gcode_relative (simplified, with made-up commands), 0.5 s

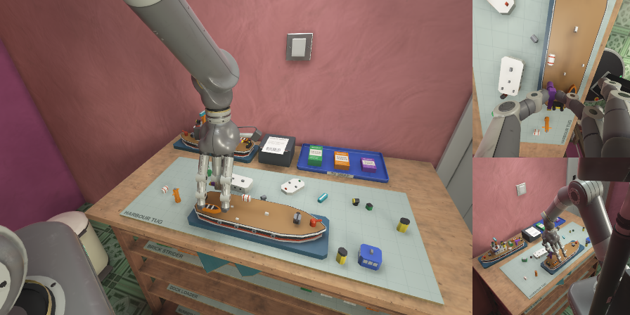R 502 145 112, -4 -2 -100, -83 -56 5, 8, tips 0 -16 175, 30 96 176, 0 16 177, -30 97 176. Base. Camera 191 -269 505, 56 64 -53, 73 -68 -5

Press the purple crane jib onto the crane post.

G91 G1 X1.0 Y1.5 Z-10.9 A0.0 B0.0 C-2.8 S0.0
